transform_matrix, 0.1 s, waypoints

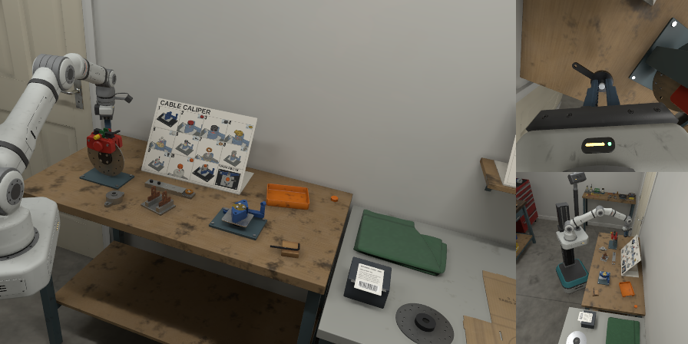R 311 659 120, 0 0 -100, -6 -100 0, 13. Base. Camera 379 -1023 852, 29 83 -47, 95 -28 10
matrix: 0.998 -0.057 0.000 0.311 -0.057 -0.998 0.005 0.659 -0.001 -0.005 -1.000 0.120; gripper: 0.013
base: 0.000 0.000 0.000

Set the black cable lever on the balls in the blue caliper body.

matrix: 0.972 -0.234 0.002 0.317 -0.234 -0.972 -0.001 0.651 0.002 0.000 -1.000 0.238; gripper: 0.000
